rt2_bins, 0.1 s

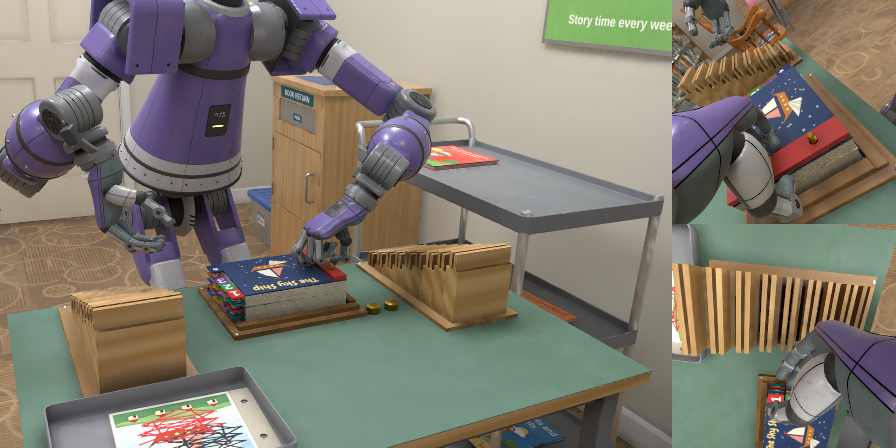R 365 -309 181, 64 65 -42, -30 -30 -91, 28, tips 15 26 125, 21 68 126, 4 69 125, -12 69 121. L 398 -2 61, -3 -2 -100, 25 97 -2, 20, tips 16 -22 107, 17 -71 107, 7 -43 71, -10 -40 64. Base. Camera 1293 -787 538, -70 64 -31, 66 75 4

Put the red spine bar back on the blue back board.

0 128 128 128 128 128 128 180 128 128 128 128 128 128 128 128 128 128 128 128 128 128 129 128 128 128 197 128 128 128 128 128 128 128 128 128 128 128 128 128 128 128
